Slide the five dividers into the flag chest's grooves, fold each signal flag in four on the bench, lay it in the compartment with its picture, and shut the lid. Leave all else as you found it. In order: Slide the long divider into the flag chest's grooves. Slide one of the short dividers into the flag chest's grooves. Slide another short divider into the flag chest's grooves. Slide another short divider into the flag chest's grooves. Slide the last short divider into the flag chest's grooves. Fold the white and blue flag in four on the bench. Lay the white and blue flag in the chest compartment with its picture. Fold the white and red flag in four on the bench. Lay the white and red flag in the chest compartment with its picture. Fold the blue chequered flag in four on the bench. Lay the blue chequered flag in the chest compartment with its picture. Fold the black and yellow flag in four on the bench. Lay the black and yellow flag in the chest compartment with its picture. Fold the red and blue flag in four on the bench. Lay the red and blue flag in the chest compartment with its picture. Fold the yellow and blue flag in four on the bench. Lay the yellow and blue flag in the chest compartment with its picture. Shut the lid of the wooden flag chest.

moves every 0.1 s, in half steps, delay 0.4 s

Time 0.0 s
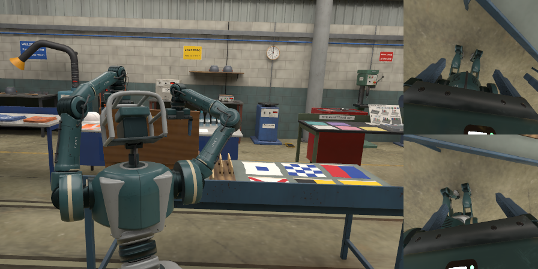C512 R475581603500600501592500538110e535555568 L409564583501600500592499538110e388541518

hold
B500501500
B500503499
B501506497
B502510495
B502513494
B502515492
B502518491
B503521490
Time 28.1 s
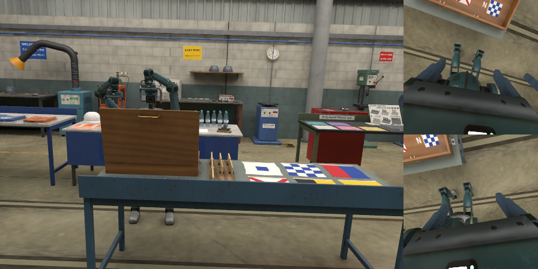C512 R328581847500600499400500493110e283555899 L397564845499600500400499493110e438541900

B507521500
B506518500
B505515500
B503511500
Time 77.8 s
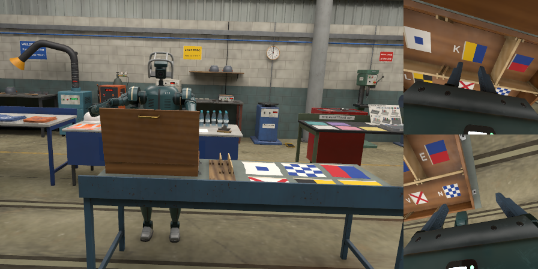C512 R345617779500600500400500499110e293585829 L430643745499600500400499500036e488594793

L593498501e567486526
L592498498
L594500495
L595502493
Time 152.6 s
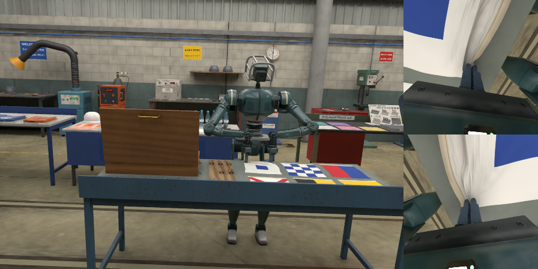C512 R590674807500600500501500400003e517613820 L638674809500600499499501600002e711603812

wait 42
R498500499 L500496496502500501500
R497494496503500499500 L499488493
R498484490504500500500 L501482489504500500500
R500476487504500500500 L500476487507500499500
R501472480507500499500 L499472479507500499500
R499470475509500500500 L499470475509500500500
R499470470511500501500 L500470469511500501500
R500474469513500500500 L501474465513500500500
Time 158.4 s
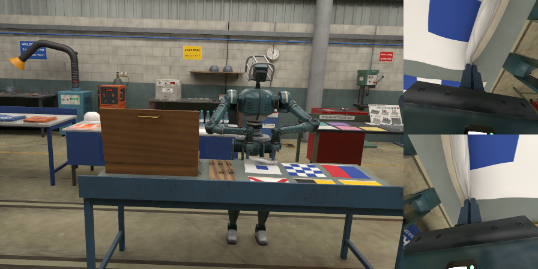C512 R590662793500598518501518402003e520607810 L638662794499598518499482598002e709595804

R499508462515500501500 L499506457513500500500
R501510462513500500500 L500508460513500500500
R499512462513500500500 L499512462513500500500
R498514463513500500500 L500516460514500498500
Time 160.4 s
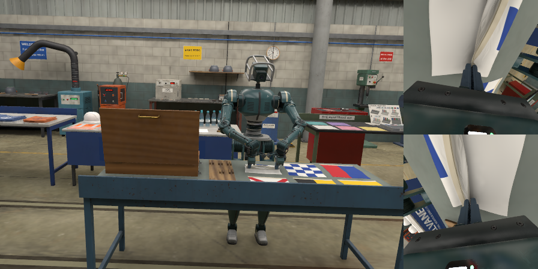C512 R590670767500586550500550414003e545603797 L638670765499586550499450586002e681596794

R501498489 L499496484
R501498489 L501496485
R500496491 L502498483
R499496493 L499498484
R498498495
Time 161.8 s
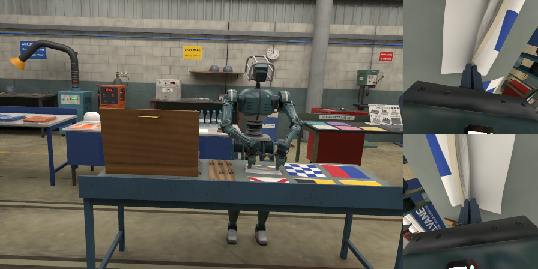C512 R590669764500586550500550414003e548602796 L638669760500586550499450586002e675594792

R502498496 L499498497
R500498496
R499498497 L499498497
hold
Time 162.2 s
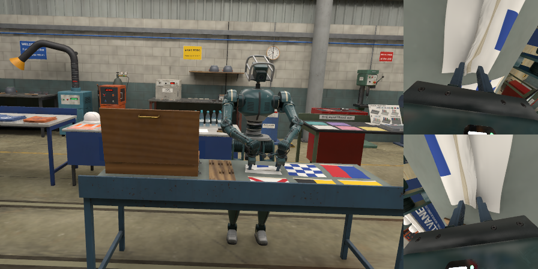C512 R590669763500586550500550414033e549601795 L639668759499586550499450586034e674594792

hold
hold
hold
hold
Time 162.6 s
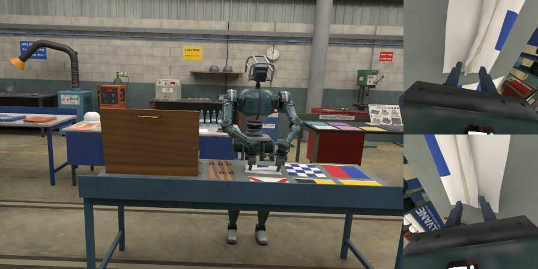C512 R590668763500586550500550414040e549601795 L639668759499586550499450586040e674594792

R501500498494500499500 L498502499494500499500
R504500497487498500500 L494502499487500500500
R507500499479498501500 L491500500479500501500e545494500
R509500500475500501500 L487500500475500501500
R509500500473502500500 L484500501472500502500
R510500498473500500500 L484500501473500500500
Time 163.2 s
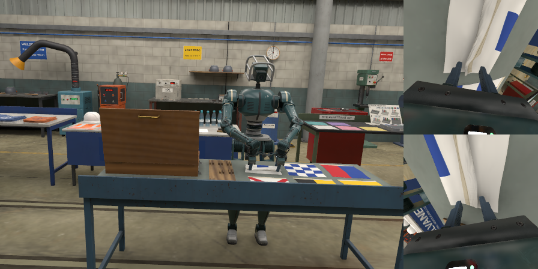C512 R590668762500588547500547412040e548601795 L638668758500588547499453588040e675594792

R511498496473500500500e470498507 L487498500473500500500
R511498496473500500500 L487498500472500502500
R508500497471500499500 L487500498470500501500
R508500497471500499500 L489500499473500500500
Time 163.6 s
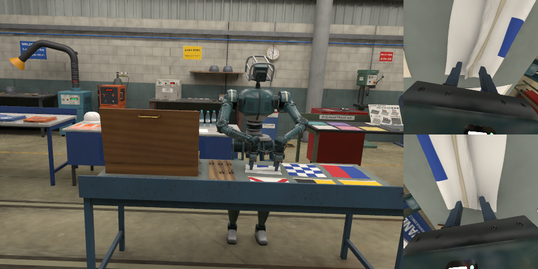C512 R592668762500595530500530405040e541602798 L635668759500595530500470595040e684593793

R506500496473500500500 L489500499473500500500
R506502496473500500500 L491502500472500502500
R506508501471500499500 L489508504472500502500
R507512504473500500500 L490514506473500500500
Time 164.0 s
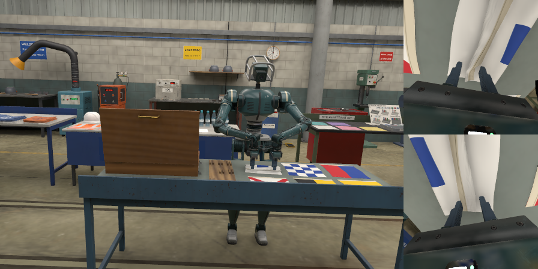C512 R594668761500600507501507400040e533603800 L632668758500600506500494600040e692593795

R505514504479500501500 L493516505480500499500
R503512504485500499500 L498512504487500500500
R499508502 L499506502493500501500
R499502502497500501500
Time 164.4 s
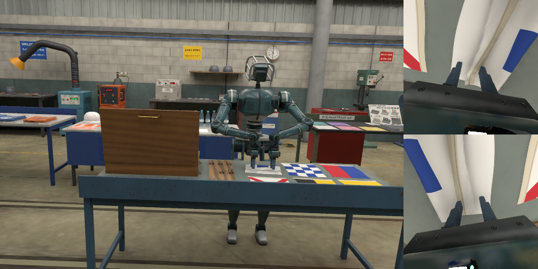C512 R596669761500599486501486401040e529605803 L630670759500599485500515599040e695594796

R500500500
L502502501500500500500
hold
L500500500
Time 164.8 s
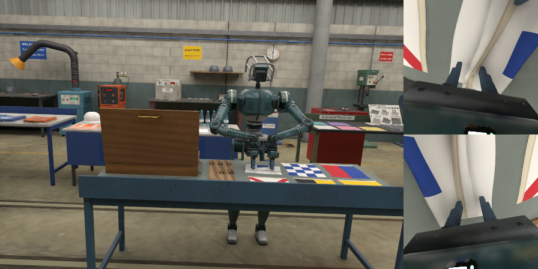C512 R596671762501598479501479402040e528606805 L630671760500598479500521598040e696595797

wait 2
R500502500
L500502500
R500502500
R501502498 L500502500
hold
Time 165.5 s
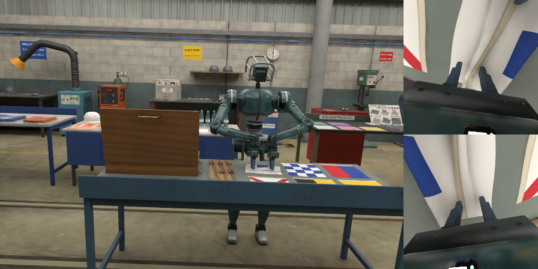C512 R596671762500598479501479402040e528606805 L630672760500598479500521598040e696595797

hold
hold
hold
R498502499
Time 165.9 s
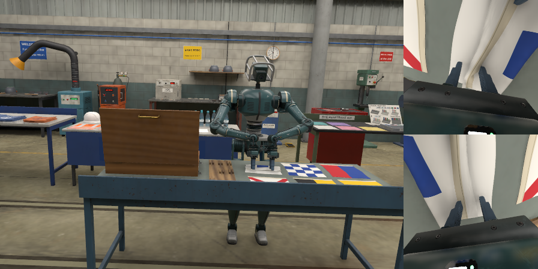C512 R596671762500598479501479402040e529606805 L630672760500598479500521598040e696595797

L501502498
R500502500
R499502497 L499502497
R499502493 L499500493
R500502491 L500500491
R501500489 L499500488
R501500489 L499502488
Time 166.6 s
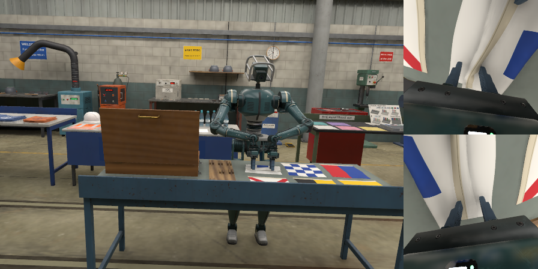C512 R596672761500598479501479402040e529606805 L630672759500598479500521598040e696595797

R501500489 L498502490
R500500491 L500500491
R500500491 L500500491
R501500489 L501502489
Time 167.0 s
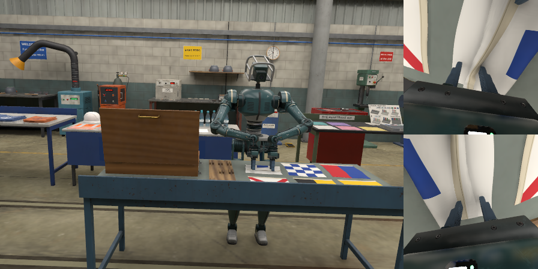C512 R596672759500598479501479402040e529606804 L630672757500598479500521598040e695595797

R501500489 L499502488
R501500489 L499500488
R500500491 L501500489
R500500491 L500502491
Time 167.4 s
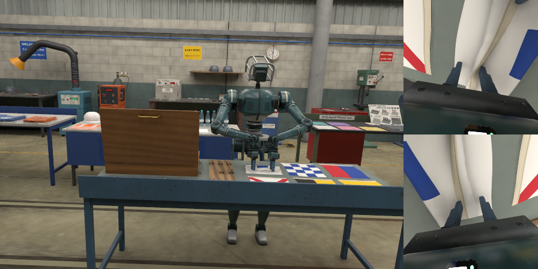C512 R596671758500598479501479402040e530606803 L630673755500598479500521598040e694595797

R499502488 L500502491
R500502491 L499502493
hold
L500500500
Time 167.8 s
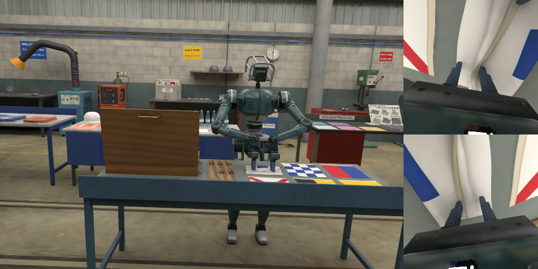C512 R596671755500598479501479402040e531605803 L630673753500598479500521598040e693595796

hold
hold
R499496502
R500492504
R501494507
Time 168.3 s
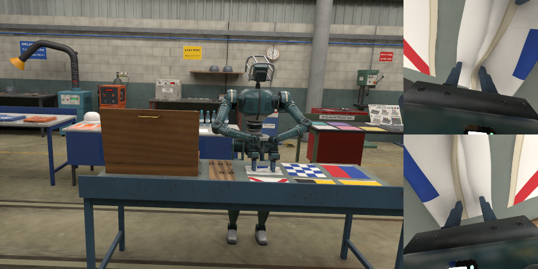C512 R596672754500598479501479402040e532605802 L630673752500598479500521598040e692595796

R499498511
R497502514
R499502515
R501506512
R501510507
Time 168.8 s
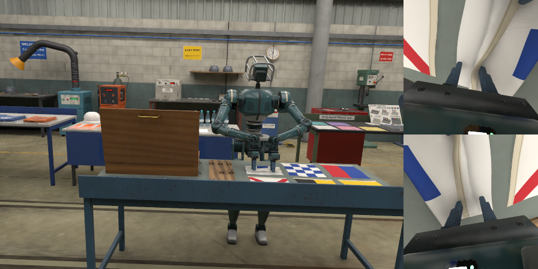C512 R596670755500598479501479402040e531605802 L630673752500598479500521598040e693595796

hold
hold
hold
hold
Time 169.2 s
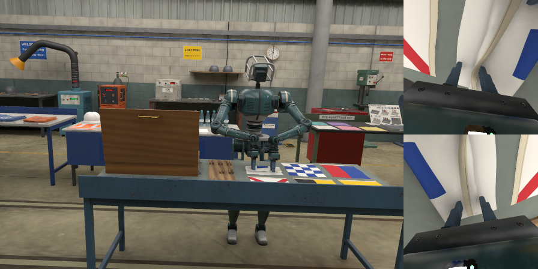C512 R596671758500598479501479402040e530606804 L630673752500598479500521598040e693595796

R500502500
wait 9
R500500500
hold
R500502500
hold
hold
L499500493
L498498486
L497498483
L497500483
L497500483
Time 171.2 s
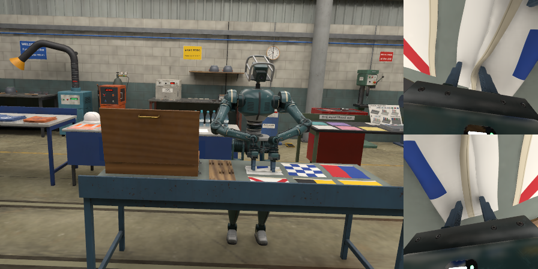C512 R596672758500598479501479402040e530606804 L630673751500598479500521598040e692595796

L497500483
L494498484
L496498485
L497500483
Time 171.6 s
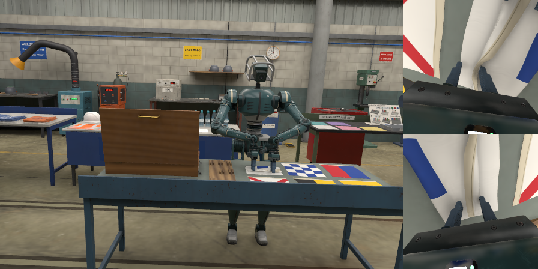C512 R596672758500598479501479402040e530606804 L629673748500598479500521598040e691595795

L497500483
L497500483
L499500484
L499500484
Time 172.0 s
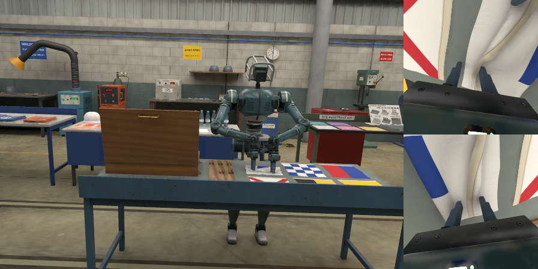C512 R596672758500598479501479402040e530606804 L629673745500598479500521598040e688595795

L497500483
L497500483
L498500486
L500500491
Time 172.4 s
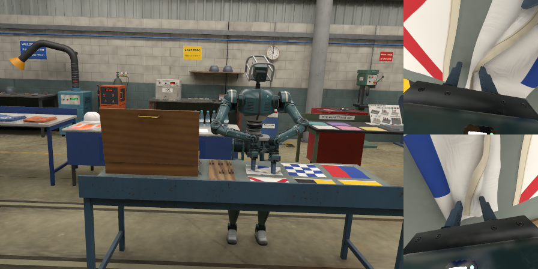C512 R596672758500598479501479402040e530606804 L628673741500598479500521598040e686595794

hold
hold
hold
hold
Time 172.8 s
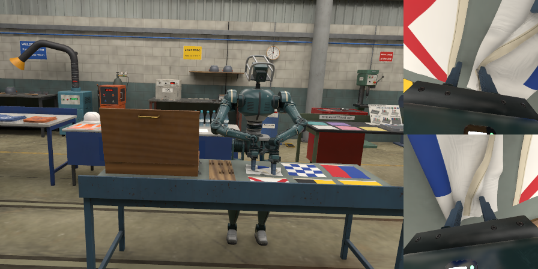C512 R596672758500598479501479402040e530606804 L628673738500598479500521598040e683594793

hold
R500500500 L500502500
R500498500 L500504500
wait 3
R500498491
R500498482
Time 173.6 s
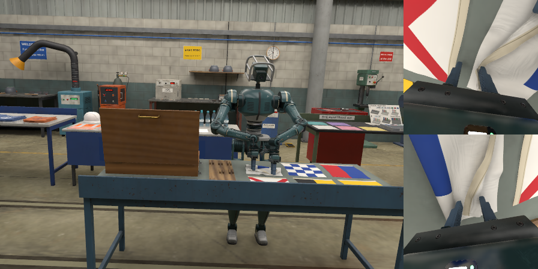C512 R596672758500598479501479402040e530606804 L628673738500598479500521598040e683594793

R499500479
R497502479
R499500479
R499500479
R499500479
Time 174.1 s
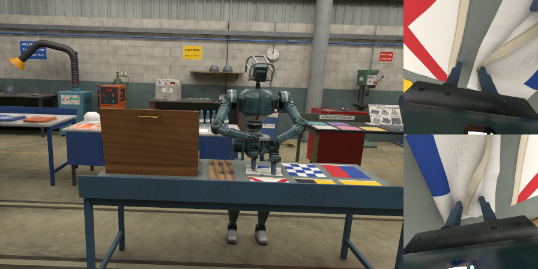C512 R596671756500598479501479402040e531605803 L628673738500598479500521598040e683594793

R499500479
R499500479
R498500481
R498500481
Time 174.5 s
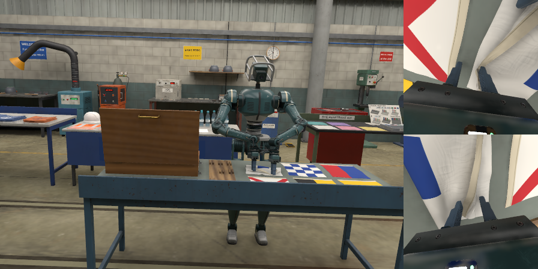C512 R595671752500598479501479402040e532605802 L628673738500598479500521598040e683594793

R499500479
R502500479
R500500478
R499500479
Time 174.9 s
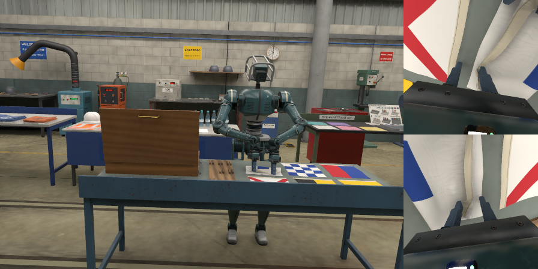C512 R595671748500598479501479402040e534604801 L628673738500598479500521598040e683594793

R501500480
R501500480
R501500480
R499502479
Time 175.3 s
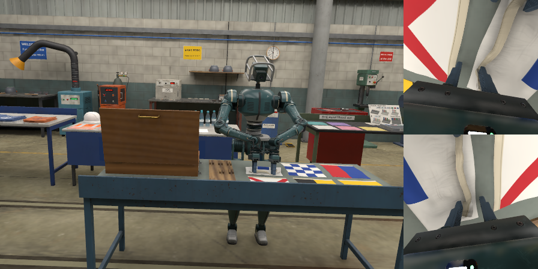C512 R595671743500598479501479402040e537603799 L628673738500598479500521598040e683594793

R500502482
R499500488
hold
hold
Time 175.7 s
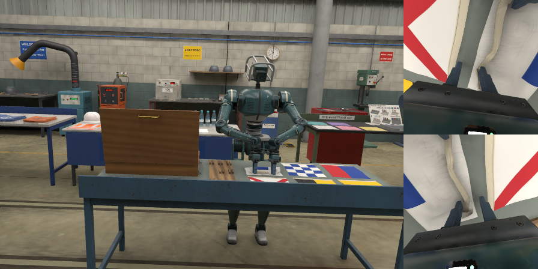C512 R595671739500598479501479402040e539603798 L628673738500598479500521598040e683594793

hold
hold
hold
R500502500
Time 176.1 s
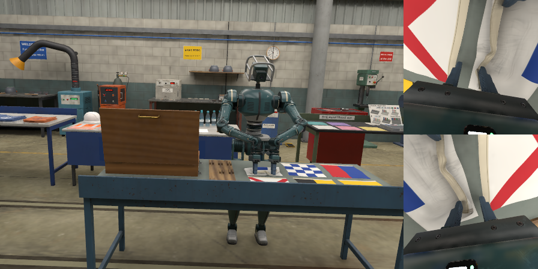C512 R595671736500598479501479402040e541602797 L628673738500598479500521598040e683594793

R501504498
R501504498
hold
R500504500
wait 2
L500502500
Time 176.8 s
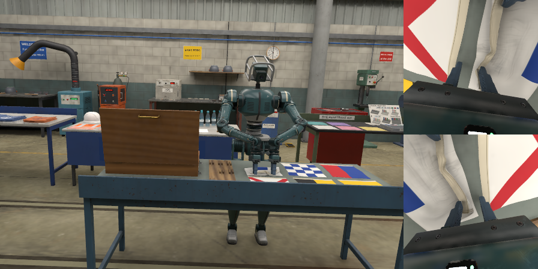C512 R595672736500598479501479402040e541602797 L628673738500598479500521598040e683594793

R499504506 L500502504
R500504513 L500502509
R500504522 L501504516
R498506526 L502504519
R499506529 L501504521
R499508529 L500506522
R499508529 L500506522
R499510529 L503508521
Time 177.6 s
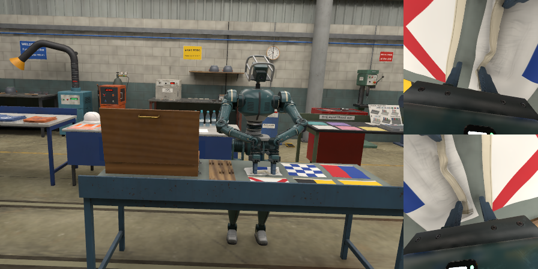C512 R595672739500598479501479402040e539603798 L628673740500598479500521598040e684595794

R499510530 L503508521
R498510532 L502508523
R498510532 L502508523
R499510529 L502508523
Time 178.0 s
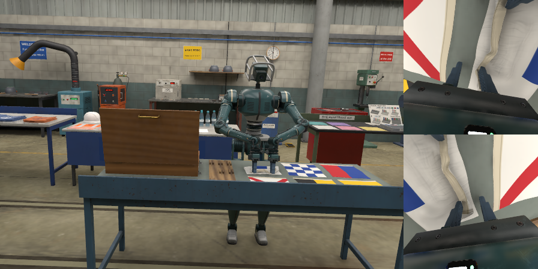C512 R595672744500598478501478402040e536604800 L628673744500598479500521598040e687595795

R499510524 L502508519
R498510517 L501508512
R499510511 L501508507
hold
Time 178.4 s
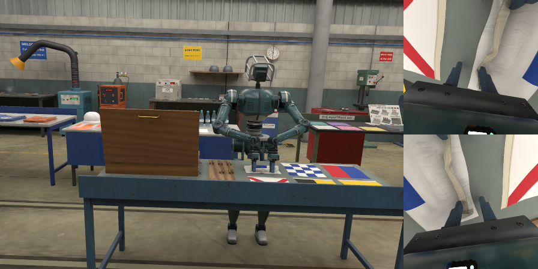C512 R595672750500598478501478402039e533605802 L628673748500598479500521598040e689596796

hold
R497500501 L501498498
R497492496 L501488494
R500486487 L501484485
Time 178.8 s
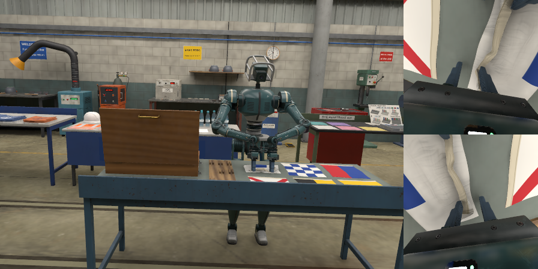C512 R595672753500598478501478402039e532606803 L628673751500598479500521598040e691596796

R501484480 L499484479
R501490476 L499490475
R500496473 L500496473
R500500473 L500498473
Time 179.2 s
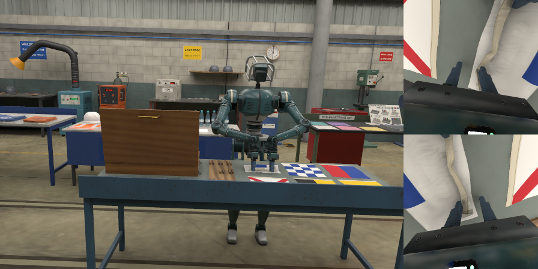C512 R595671753500598479501479402040e531605803 L628672751500598479500521598040e691596796

R499502475 L499500475
R501502476 L499502475
R502504474 L499504475
R500506473 L500506473
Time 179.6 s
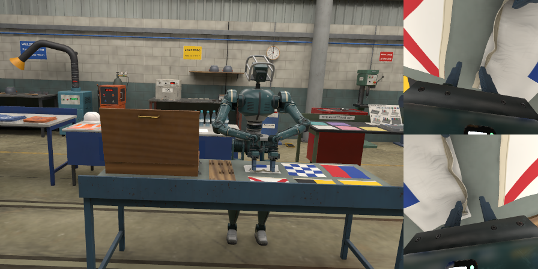C512 R595669748500598479501479402040e533604801 L628670746500598479500521598040e689594795

R500506478 L501506476
R500504487 L500504487
L500500496
hold
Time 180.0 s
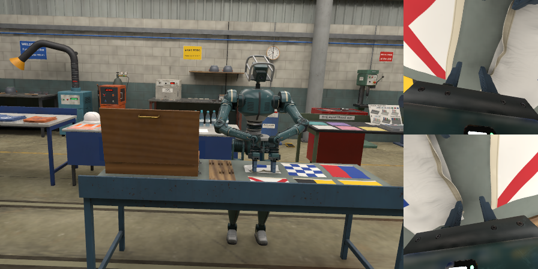C512 R595670741500598479501479402040e538603799 L628670739500598479500521598040e685594793

hold
R500500500
hold
hold
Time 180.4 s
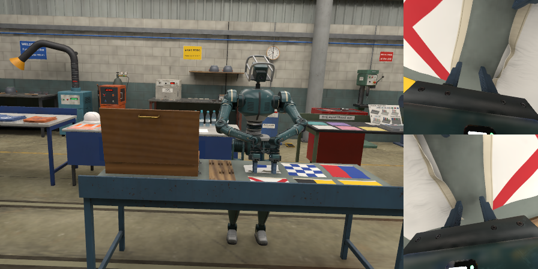C512 R595670739500598479501479402040e539603798 L628671737500598479500521598040e683594793

R501496507501504498506 L501498503500504500506
R501494516502508496500 L501494507501510503500
R501490525504512495500 L502488510505514504500
R500486531505518494500 L502484514506518505500
R503480539506522492500 L500482518506524505500
R504478546504526491500 L501480521508530506500
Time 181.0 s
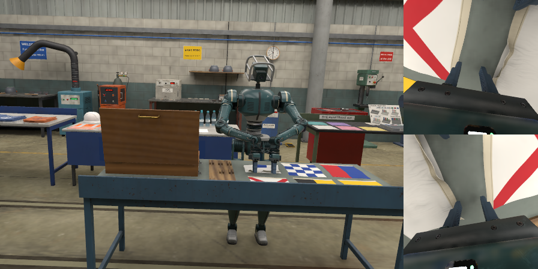C512 R595670740501598479499479402046e538603798 L628670737499598479502521598046e684594793

R506478552504528491500 L500476522510532507500
R505478549504528491500 L500478522508530506500
R509482546504530491500 L498480519509530504500
R510486543504530493500 L496486513507532504500e503486495
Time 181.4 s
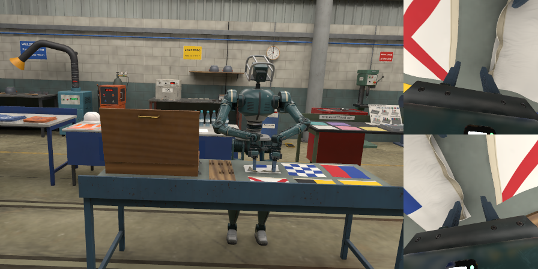C512 R596666748503598483484483403046e534604801 L628667741492598484517517597046e688593794

R512490539505530494500 L493490510506532501500
R512490535504532495500e498510508 L493492510507532499500
R515494534504532497500e503510508 L489492508505532498500
R515494534502532496500 L488494505504532500500
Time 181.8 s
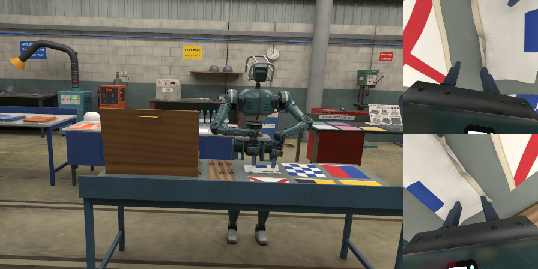C512 R597662758506599484461488409046e529607805 L628662745485599493538512592046e693591794

R516496530502532496500 L488496507504532497500
R515498528504532497500 L488498507504532497500
R516498526504532497500 L485498508502532496500
R517498524504534497500 L486498506502532496500
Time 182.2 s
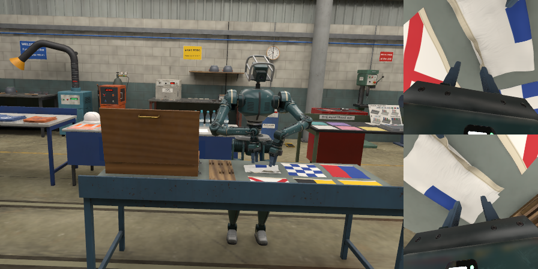C512 R600660767506599485438492422046e529610808 L625660747484599502562508578046e690588792

R519496525502534496500 L485498508502534496500
R518498522501532498500 L486498511502534496500
R517498520501532498500 L485500513502532496500
R519498520502532496500 L485500513502532496500
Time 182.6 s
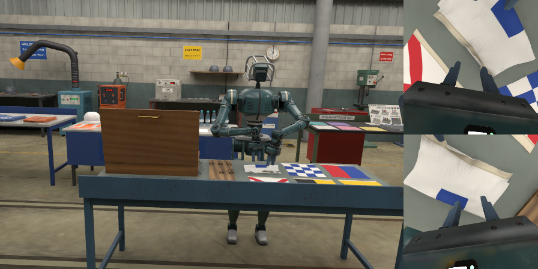C512 R603659772505599486423495437046e532613810 L623660748487599507577505563046e686588791

R517500520502532496500 L485500513501532498500
R518502518501532498500 L484502514501532498500
R517506515501532498500 L486506515500532496500
R518510513501532498500 L485508517500532496500
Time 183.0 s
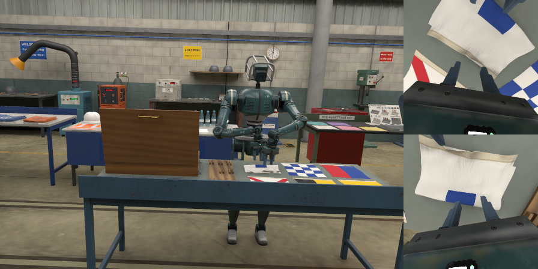C512 R607659777504599486409497458046e536617812 L619660751492599512591502542046e681587790

R515514510501528498500 L488514516501528498500
R512518508500524500500 L488520516500522500500
R507518504500518500500 L492520512500516500500
R505514503500512500500 L494514508500512500500
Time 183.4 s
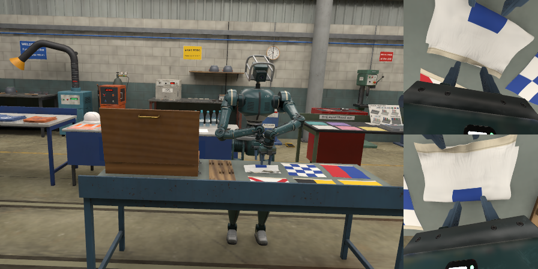C512 R611660781502599486401500484046e542622816 L616660754498599513599500515046e675587789

R502508501 L498508504500508500500
R502502501 L499502502
L500500500
hold
